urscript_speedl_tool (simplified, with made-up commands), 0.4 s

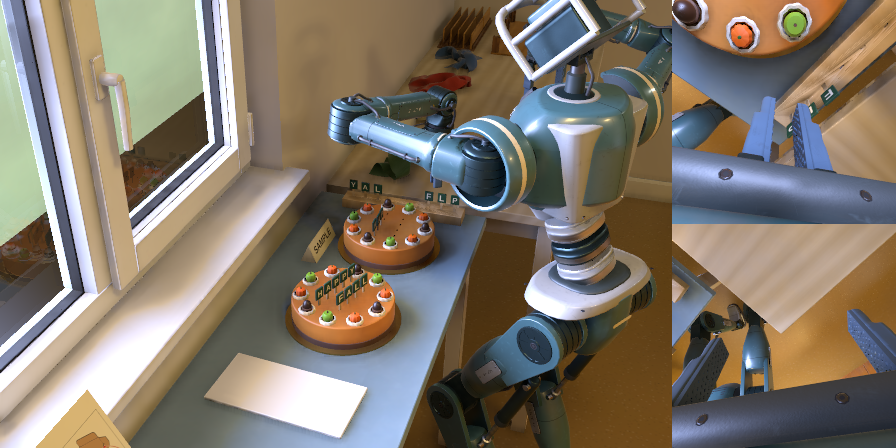R 520 766 1946, 0 100 0, 78 0 62, 110. L 237 934 1770, 0 100 0, -16 0 99, 18. Base. Camera 1070, -1 51 86, 100 1 0

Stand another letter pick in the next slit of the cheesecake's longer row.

right: speedl(in_tool([0.000, 0.000, 0.000, 0.00, 0.00, 0.00]), a=5)
right: rq_move(0)
left: speedl(in_tool([-0.114, 0.048, 0.053, 0.00, -0.01, 1.01]), a=5)
left: rq_move(214)
set_base([0.000, 0.000, 0.000])
